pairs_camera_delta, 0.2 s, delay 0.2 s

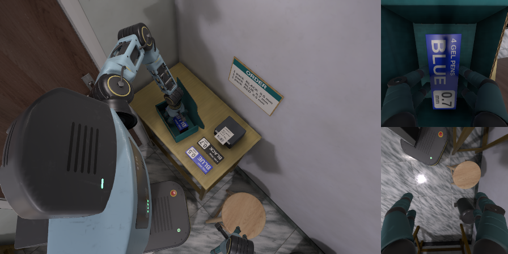R 146 447 885, 0 39 92, 78 -58 24, 112, tips 19 -66 131, 19 66 131, -19 66 131, -19 -66 131. L -73 -53 1228, 0 39 92, -86 47 -20, 47, tips 19 31 131, 19 -33 131, -19 -32 131, -19 31 131. Base. Camera 1161, 0 -39 -92

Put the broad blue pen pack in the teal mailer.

R: position x=+0 y=+0 z=+0 thumb thumb_x=+0 thumb_y=+0 thumb_z=+0 index index_x=+0 index_y=+0 index_z=+0 middle middle_x=+0 middle_y=+0 middle_z=+0 ring ring_x=+0 ring_y=+0 ring_z=+0 | L: position x=-1 y=+3 z=+6 rotation rx=+0.1 ry=+0.1 rz=+0.0 grip=+7 thumb thumb_x=+0 thumb_y=+4 thumb_z=+0 index index_x=+0 index_y=-4 index_z=+0 middle middle_x=+0 middle_y=-4 middle_z=+0 ring ring_x=+0 ring_y=+4 ring_z=+0 | base forward=+0 left=+0 turn_left=+0.0
